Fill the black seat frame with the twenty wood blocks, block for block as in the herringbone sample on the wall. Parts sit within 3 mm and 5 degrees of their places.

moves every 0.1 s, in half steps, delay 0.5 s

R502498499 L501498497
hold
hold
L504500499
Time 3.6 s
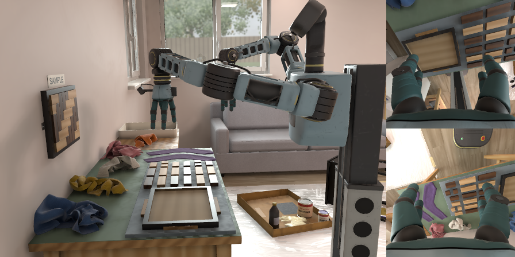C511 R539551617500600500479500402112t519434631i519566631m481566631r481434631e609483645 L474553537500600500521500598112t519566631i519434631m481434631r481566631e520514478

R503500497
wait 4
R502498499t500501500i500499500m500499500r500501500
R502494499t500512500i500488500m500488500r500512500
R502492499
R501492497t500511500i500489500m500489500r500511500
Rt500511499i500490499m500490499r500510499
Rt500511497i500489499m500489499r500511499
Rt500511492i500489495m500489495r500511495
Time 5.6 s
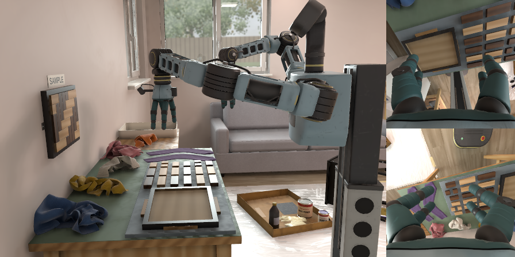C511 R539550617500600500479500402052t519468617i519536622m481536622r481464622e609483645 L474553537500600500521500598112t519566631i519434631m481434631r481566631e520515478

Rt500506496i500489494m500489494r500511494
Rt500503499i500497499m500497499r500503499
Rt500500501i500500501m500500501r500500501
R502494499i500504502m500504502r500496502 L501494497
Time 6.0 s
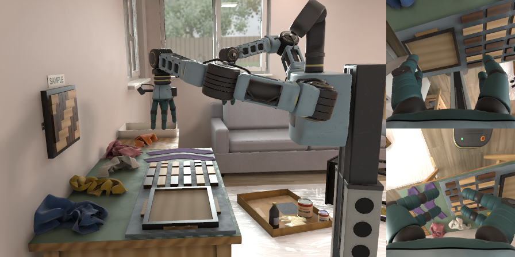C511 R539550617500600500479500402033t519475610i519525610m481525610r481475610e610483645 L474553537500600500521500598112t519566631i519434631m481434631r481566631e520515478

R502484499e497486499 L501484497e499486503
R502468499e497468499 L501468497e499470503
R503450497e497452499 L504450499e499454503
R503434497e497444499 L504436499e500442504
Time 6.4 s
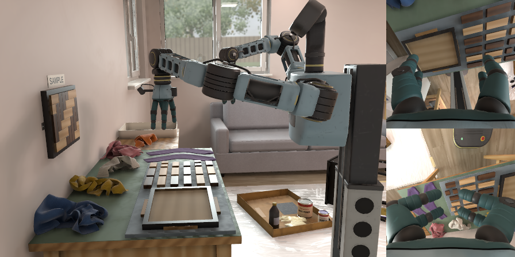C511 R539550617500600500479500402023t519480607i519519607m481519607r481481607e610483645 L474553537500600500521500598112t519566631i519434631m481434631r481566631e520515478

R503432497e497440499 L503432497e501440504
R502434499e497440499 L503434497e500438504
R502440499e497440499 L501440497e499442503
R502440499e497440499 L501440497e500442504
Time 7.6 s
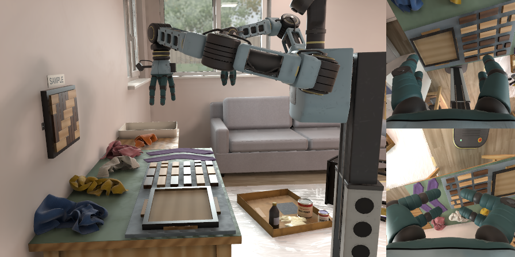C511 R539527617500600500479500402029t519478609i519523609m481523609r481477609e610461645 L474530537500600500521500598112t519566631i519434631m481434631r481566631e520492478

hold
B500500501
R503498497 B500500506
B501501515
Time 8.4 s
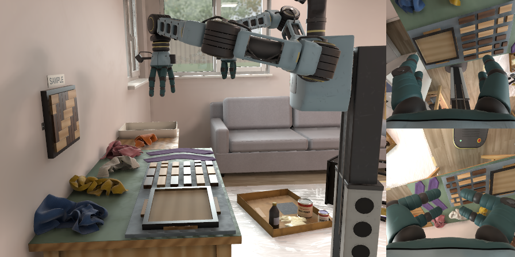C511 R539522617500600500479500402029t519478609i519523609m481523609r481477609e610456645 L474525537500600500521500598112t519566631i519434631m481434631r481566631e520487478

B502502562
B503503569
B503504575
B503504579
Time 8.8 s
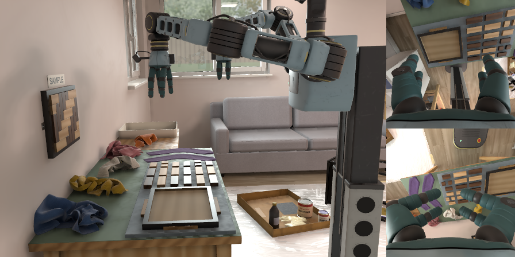C511 R530522608500600500489500401029t519478609i519523609m481523609r481477609e598455643 L473525522500600500511500599112t519566631i519434631m481434631r481566631e525487468

B503504582
B503503583
B503504583
B503504582
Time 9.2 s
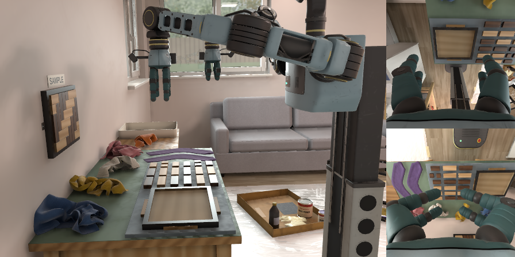C511 R518522592500600500506500400029t519478609i519523609m481523609r481477609e582456639 L476525498500600500494500600112t519566631i519434631m481434631r481566631e535487455

B503504580
B503503576
B503503570
B503503564
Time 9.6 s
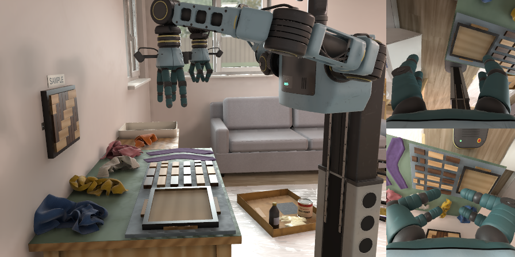C511 R506522565500600500529500404029t519478609i519523609m481523609r481477609e557456627 L487525464500600500471500596112t519566631i519434631m481434631r481566631e554487437

B502502556
B502502548
B501502539
B501501529
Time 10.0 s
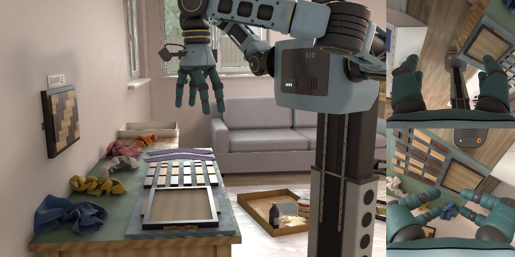C511 R500522538500600500550500413029t519478609i519523609m481523609r481477609e535456609 L505525435500600500450500587112t519566631i519434631m481434631r481566631e576487424

B501500518
hold
hold
hold
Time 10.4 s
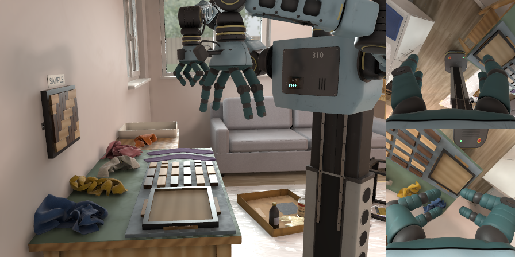C511 R500522518500600500564500423029t519478609i519523609m481523609r481477609e521455591 L522525417500600500436500577112t519566631i519434631m481434631r481566631e597487417

hold
hold
hold
hold
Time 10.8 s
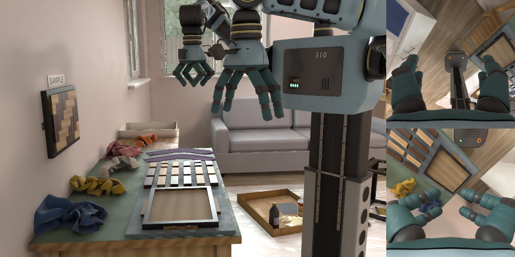C511 R500522514500600500566500425029t519478609i519523609m481523609r481477609e519455588 L526525414500600500434500575112t519566631i519434631m481434631r481566631e601487416

hold
hold
R504500500
R509502497496498495500
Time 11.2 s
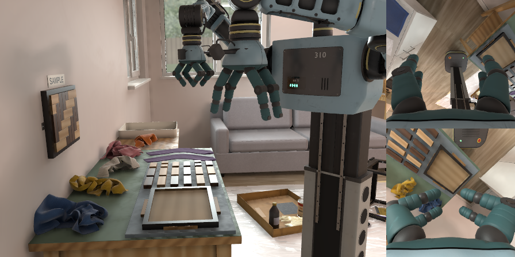C511 R500522514500600500566500425029t519478609i519523609m481523609r481477609e519456588 L526525414500600500434500575112t519566631i519434631m481434631r481566631e600487416

R515510488490496489500
R526516478482494479500
R538524469471492468500
R548524457460490460500e467554525
R557522447447490449500e463570533
R562512437436494443500e461586538
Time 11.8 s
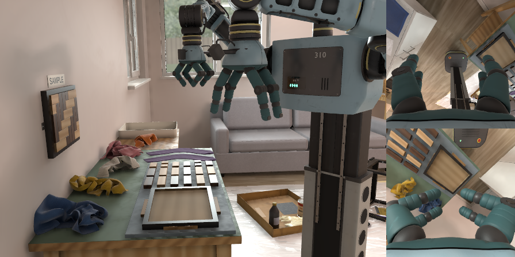C511 R500522514501600500566499425029t519478609i519523609m481523609r481477609e519456588 L525525414500600500434500575112t519566631i519434631m481434631r481566631e600487416

R562500430426500438500e461606544
R553484425416508433500e466624551
R536468425407520432500e477642553
R510454430403534429500
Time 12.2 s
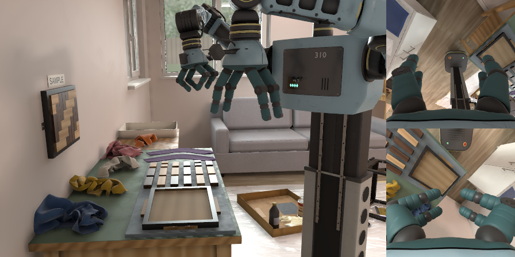C511 R506526508519597484568475431029t519478609i519523609m481523609r481477609e513464592 L525525414500600500434500575112t519566631i519434631m481434631r481566631e600487416

R477446443403550429500
R439450461408568429500e533676556
R402470483418584428500e561684556
R374502510434598424500e588682548
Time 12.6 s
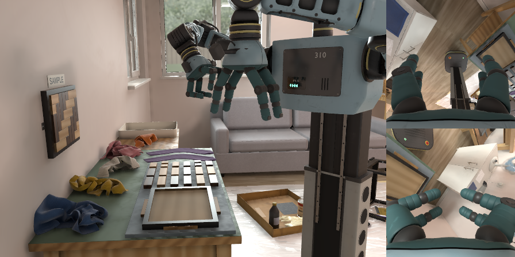C511 R516526496549571449551430450029t519478609i519523609m481523609r481477609e508481599 L525525414500600500434500575112t519566631i519434631m481434631r481566631e600487416

R356546538452608422500e613670540
R355596564471612417500e640658532
R372646586491608412500e661644522
R408690602508600407500
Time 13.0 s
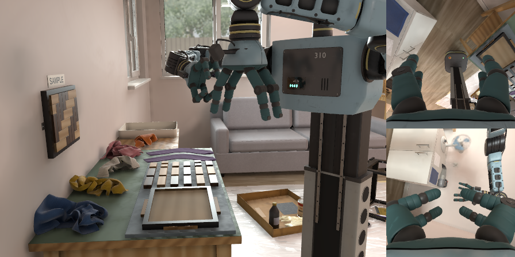C511 R514517486550522416514403483029t519478609i519523609m481523609r481477609e509501605 L525525414500600500434500575112t519566631i519434631m481434631r481566631e600487416

R455722610521586401500e695604492
R501740617535574400500e703578478
R521744639555562407500e689550469
R522726671580548422500e657528468
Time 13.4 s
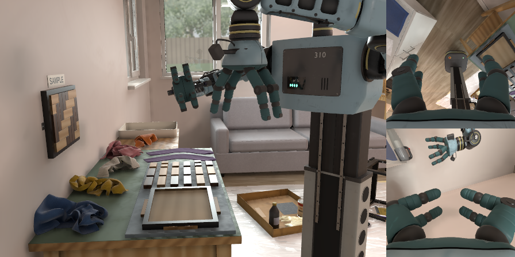C511 R488523491489481402469407522029t519478609i519523609m481523609r481477609e530533614 L525525414500600500434500575112t519566631i519434631m481434631r481566631e600487416

R518696704595532435500e616512472
R521660731600520442500e585502475
R538624742596512443500e565500480
R562592737585508441500e555498482
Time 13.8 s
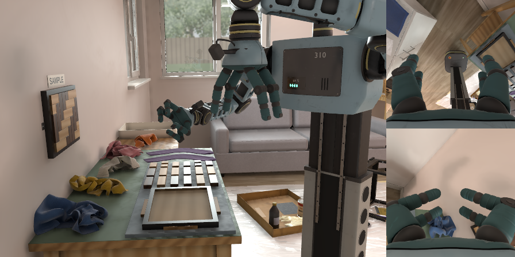C511 R478553506445504417442426534029t519478609i519523609m481523609r481477609e553545614 L525525414500600500434500575112t519566631i519434631m481434631r481566631e600487417

R583564721573506439500e546496485
R599542698561504439500e538494486
R605522670549504442500e532494488
R605508645538502446500e526494490
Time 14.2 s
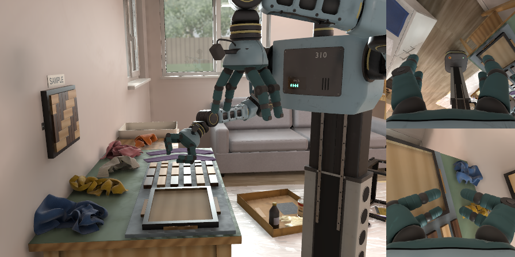C511 R480590541443565450420442516029t519478609i519523609m481523609r481477609e578547609 L526525414500600500434500575112t519566631i519434631m481434631r481566631e600487417

R597498618529502451500e521494494
R585492592521502458500e516494496
R567490567515502467500e510496498
R548492544511502477500e506498498
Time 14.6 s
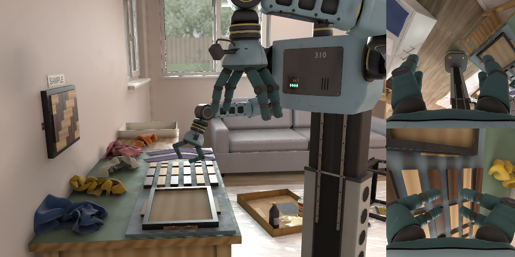C511 R491601573464591479407463500029t519478609i519523609m481523609r481477609e584546608 L526525414500600500434500575112t519566631i519434631m481434631r481566631e600487417

R529494526
hold
hold
hold
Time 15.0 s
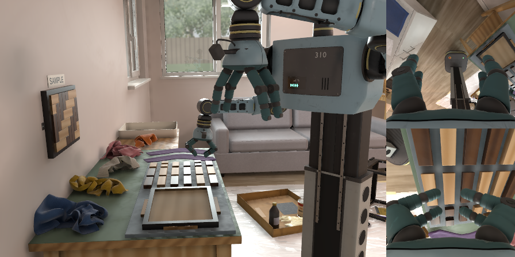C511 R509602595492600496400492497029t519478609i519523609m481523609r481477609e589545606 L526525414500600500434500575112t519566631i519434631m481434631r481566631e600487417

hold
R516538490e510526469
R525572480500498500500e519532454
R530580476e521530454
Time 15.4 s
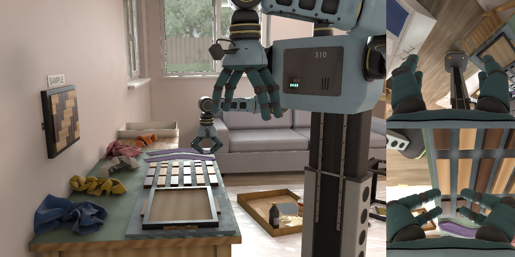C511 R513601599500600500400500497029t519478609i519523609m481523609r481477609e590544606 L526525414500600500434500575112t519566631i519434631m481434631r481566631e600487417

R523562481e514516469
R515534488500500500500
hold
hold
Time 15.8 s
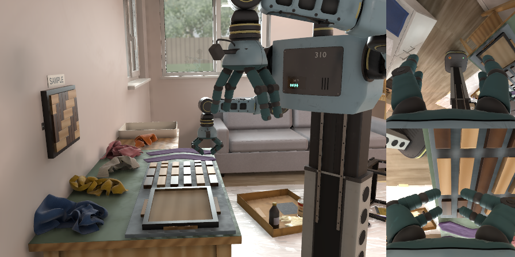C511 R515606599500600500400500497029t519478609i519523609m481523609r481477609e591547603 L525525414500600500434500575112t519566631i519434631m481434631r481566631e600487417

hold
hold
R502500499
hold
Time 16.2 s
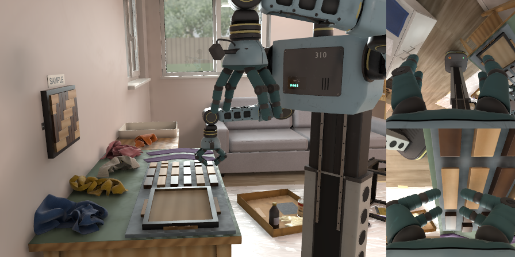C511 R517613596500600500400500497029t519478609i519523609m481523609r481477609e593549599 L526525414500600500434500575112t519566631i519434631m481434631r481566631e600487417

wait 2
R503510501
R502520499
R500530500
R500534500
R501528502
R503520501
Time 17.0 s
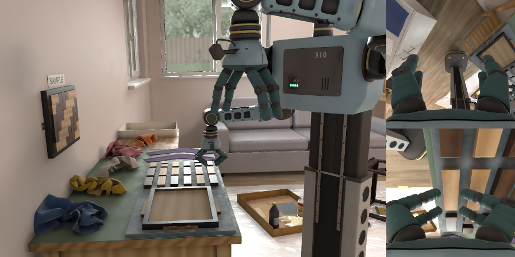C511 R517614596500600500400500497029t519478609i519523609m481523609r481477609e593549599 L526525414500600500434500575112t519566631i519434631m481434631r481566631e600487417

hold
hold
R502500499
hold
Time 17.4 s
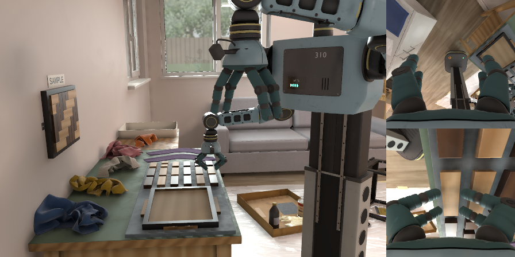C511 R517619596500600500400500497029t519478609i519523609m481523609r481477609e592550598 L526525414500600500434500575112t519566631i519434631m481434631r481566631e600487417

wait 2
Rt500505500i500495500m500495500r500505500
hold
Rt500500499i500500501m500499500r500505500
Rt500502498i500497498m500497498r500502498
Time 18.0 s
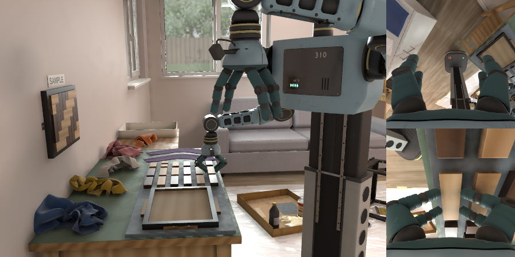C511 R517621596500600500400500497029t519478609i519523609m481523609r481477609e592551597 L526525414500600500434500575112t519566631i519434631m481434631r481566631e600487417

Rt500503497i500495496m500495496r500503497
Rm500495497
Rt500502499i500496498
R503498501t500501500
R503498501i500499500m500499500
R503498501r500501500
R503496501t500502500i500498500m500498500r500502500
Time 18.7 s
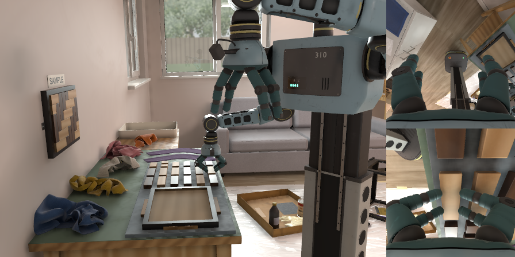C511 R517620596500600500400500497022t519481608i519519608m481519608r481481608e592551598 L526525414500600500434500575112t519566631i519434631m481434631r481566631e600487417

hold
R503494501i500497499m500497499r500503499
R502492499t500503499i500496498m500496498r500504499
R502490499i500495498m500495498r500505498
R502486499t500504498i500494497m500494497
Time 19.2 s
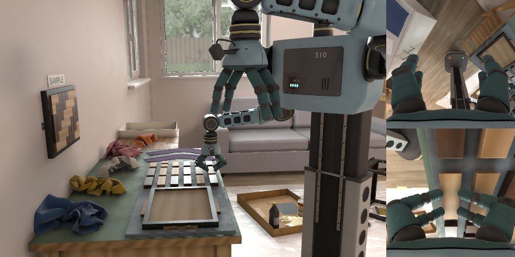C511 R517620596500600500400500497020t519482608i519518607m481518608r481482607e592550598 L526525414500600500434500575112t519566631i519434631m481434631r481566631e600487417

R503480501i500493497r500506497
R500470500t500505497i500493496m500493496r500507496
R494462496i500492496m500492496
R482458485t500506497i500491495m500491495r500508495
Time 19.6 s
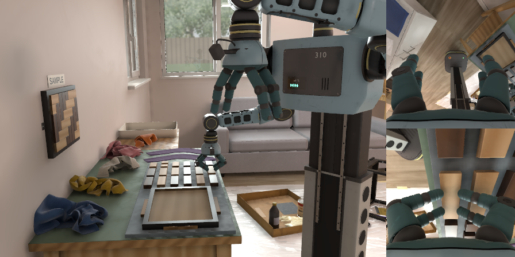C511 R517619596500600500400500497020t519482608i519518608m481518608r481482608e593550598 L526525414500600500434500575112t519566631i519434631m481434631r481566631e600487417

R466460472
R445470450t500506496i500490494m500490494r500509494
R431480428
R422490405
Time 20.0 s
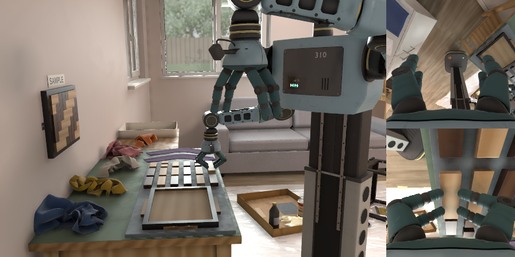C511 R517615596500600500400500497020t519482608i519518608m481518608r481482608e593549598 L526525414500600500434500575112t519566631i519434631m481434631r481566631e600487417

R424496387
R433498371
R444498359
R459496347
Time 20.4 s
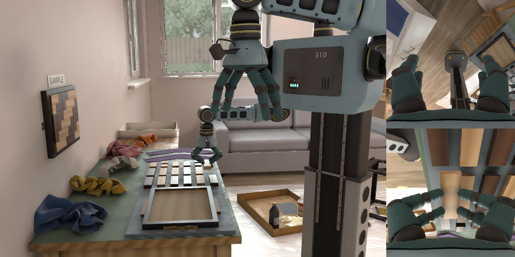C511 R510610589500600500400500497020t519482609i519518608m481518609r481482608e585553599 L526525414500600500434500575112t519566631i519434631m481434631r481566631e600487417

R472496342
R488496340
R500496344
R513496350
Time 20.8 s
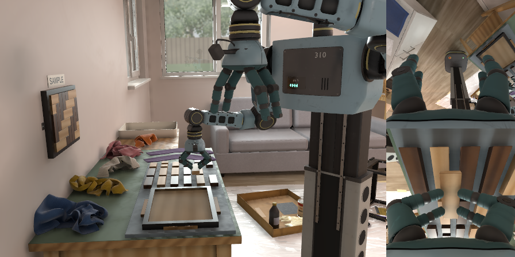C511 R498610570501600500400501497020t519482608i519518608m481518609r481482608e570561595 L525525414500600500434500575112t519566631i519434631m481434631r481566631e600487417

R522498358
R530498367
R536498378
R540498389
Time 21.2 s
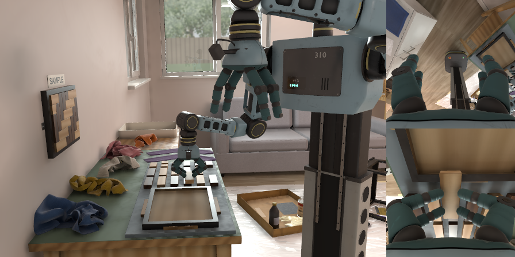C511 R494610544500600501400500497020t519482608i519518608m481518608r481482608e558567584 L525525414500600500434500575112t519566631i519434631m481434631r481566631e600487417

R541498397t500507496i500489493m500489493r500510494
R540498406
R539498415
R535498421
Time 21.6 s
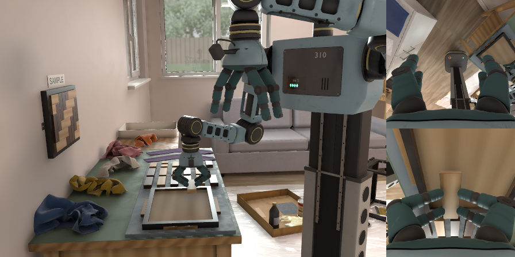C511 R498610522500600501400500497020t519482608i519518608m481518609r481482608e554570571 L526525414500600500434500575112t519566631i519434631m481434631r481566631e600487416

R532500424
R520506427
R509512433
R502512448
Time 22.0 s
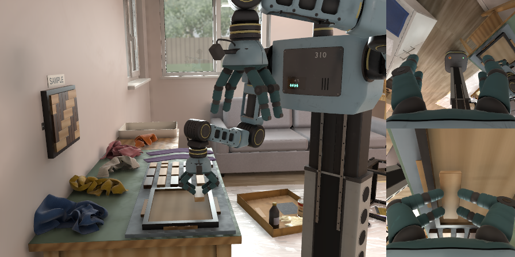C511 R504610506500600501400500497020t519482608i519518608m481518609r481482608e554571562 L526525414500600500434500575112t519566631i519434631m481434631r481566631e600487416

R499510468
R501504485
hold
hold
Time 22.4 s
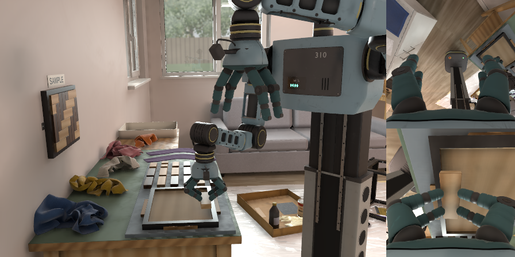C511 R508611494500600501400500497020t519482608i519518608m481518609r481482608e554571554 L526525414500600500434500575112t519566631i519434631m481434631r481566631e600487416

hold
hold
hold
hold
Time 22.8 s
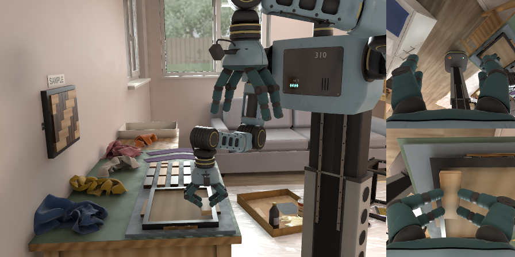C511 R508612490500600500400500497020t519482608i519518608m481518609r481482608e553571550 L526525414500600500434500575112t519566631i519434631m481434631r481566631e600487416

hold
hold
R501500502
R499500503
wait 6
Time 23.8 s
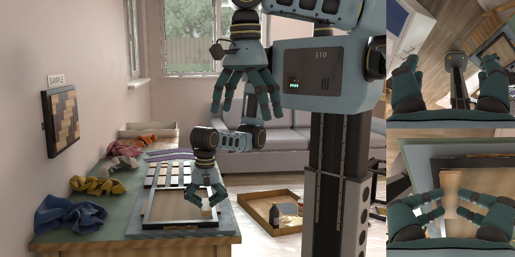C511 R508612490500600500400500497020t519482608i519518608m481518609r481482608e553571551 L526525414500600500434500575112t519566631i519434631m481434631r481566631e600487416

R503502503
R503508503
R503512503
R503514501
R502514499
R504512499
R504512499
R504512499
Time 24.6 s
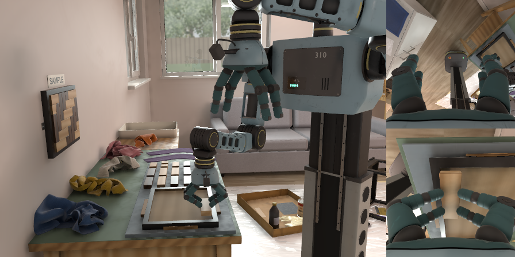C511 R508613490500600500400500497020t519482608i519518608m481518609r481482608e553571551 L526525414500600500434500575112t519566631i519434631m481434631r481566631e600487416

R502512499
hold
hold
hold
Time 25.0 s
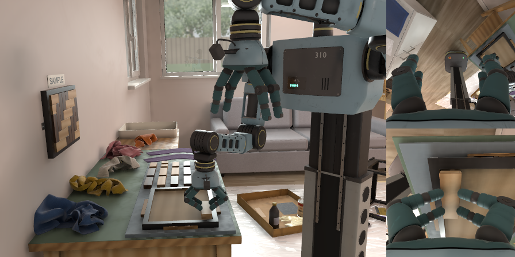C511 R508615490500600500400500497020t519482608i519518608m481518609r481482608e553571551 L526525414500600500434500575112t519566631i519434631m481434631r481566631e600487416

Rt500506497
Rt500503499i500495497m500495497r500505498
Rt500499500i500501500m500501500r500499500
Rt500498500i500503500m500503500r500498500
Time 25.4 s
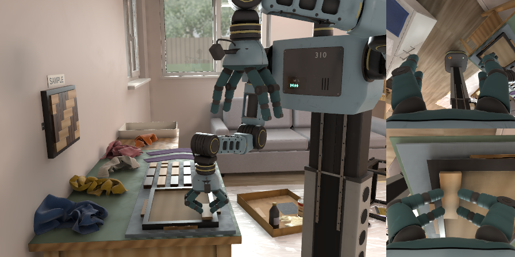C511 R508617490500600500400500497020t519482608i519518608m481518609r481482608e554571551 L526525414500600500434500575112t519566631i519434631m481434631r481566631e600487416

Rt500496500i500504500m500504500r500496500
Rr500497500
hold
Rt500499500r500499500
hold
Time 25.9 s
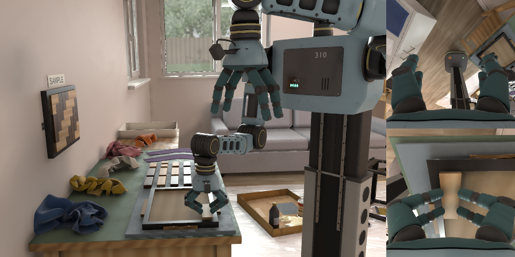C511 R508617490500600500400500497021t519481609i519519608m481519608r481481608e554571551 L526525414500600500434500575112t519566631i519434631m481434631r481566631e600487416

hold
R503496501
R501488504
R501478508
R498470524500504500500
R492466543500510500500
R474472563500516500500
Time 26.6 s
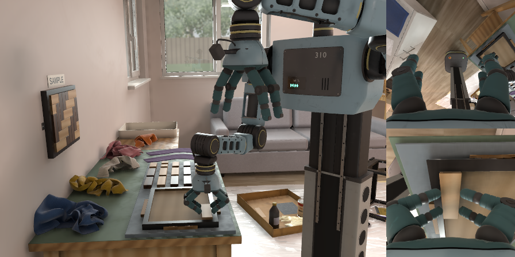C511 R508617490500600500400500497028t519478609i519522609m481522609r481478609e554571551 L526525414500600500434500575112t519566631i519434631m481434631r481566631e600487416

R451484576500522500500
R430494588502524499500
R420498600502526499500
R415498617502528499500
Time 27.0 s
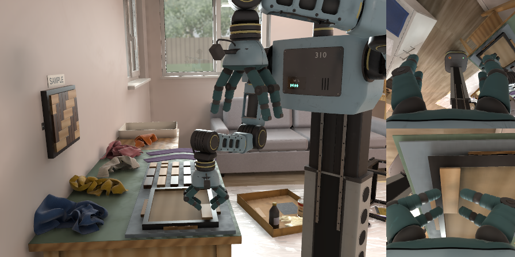C511 R508613493500600500400500499028t519478609i519522609m481522609r481478609e554571553 L526525414500600500434500575112t519566631i519434631m481434631r481566631e600487416

R414498636501528502500
R417498656501528502500
R425498677501528502500
R440498695501528502500
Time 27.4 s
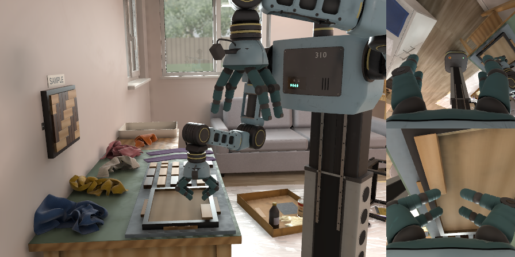C511 R498611505501600500401501511028t519478609i519522609m481522609r481478609e552571558 L526525414500600500434500575112t519566631i519434631m481434631r481566631e600487416

R456498710503528501500
R478498719503528501500
R501498723503528501500
R525498717503528501500
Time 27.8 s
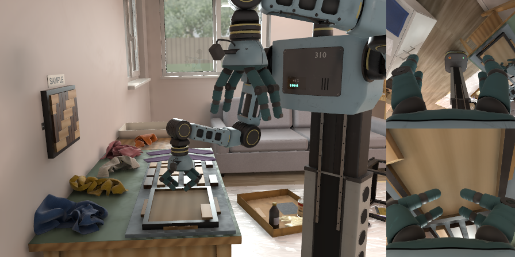C511 R485611529501600499404501527028t519478609i519522609m481522609r481478609e550570567 L526525414500600500434500575112t519566631i519434631m481434631r481566631e600487416

R544498707503528501500
R564498690503528501500
R576498670502528499500
R583498651504528499500
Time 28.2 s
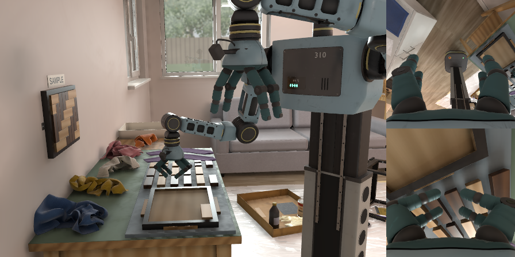C511 R479611563501600499409501541028t519478609i519522609m481522609r481478609e553568580 L525525414500600500434500575112t519566631i519434631m481434631r481566631e600487416

R586500630504528499500
R582506606504526499500
R572514580502522499500
R554516555502518499500
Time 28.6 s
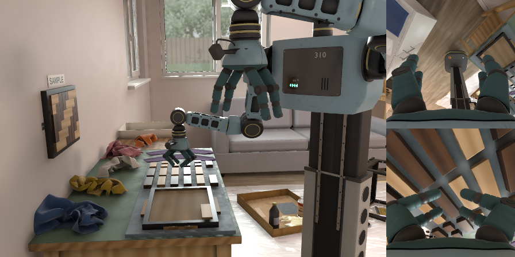C511 R487611594500600499416500555028t519478609i519522609m481522609r481478609e563565589 L525525414500600500434500575112t519566631i519434631m481434631r481566631e600487417

R535514532
hold
R508504505
hold
